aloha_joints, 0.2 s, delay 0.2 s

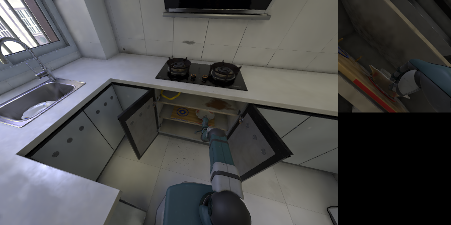R joints 9 97 58 -68 0, 806 -101 396, 82 -13 -56, 55 -9 83, 0, tips 15 42 123, 23 55 124, 6 55 121. Torso joints 319. Base. Head 6 46. Camera 20 181 1272, 69 7 -72, 10 -100 0
[0.155, 1.694, 1.006, -1.181, 0.001, 0.00, 0.015, 0.042, 0.123, 0.023, 0.055, 0.124, 0.006, 0.055, 0.121, 0.319, 0.000, 0.000, 0.000, 0.099, 0.800]

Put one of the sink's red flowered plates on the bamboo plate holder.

[0.153, 1.669, 1.048, -1.186, -0.002, 0.08, 0.015, 0.037, 0.124, 0.023, 0.059, 0.124, 0.007, 0.058, 0.121, 0.319, 0.000, 0.000, 0.000, 0.097, 0.800]
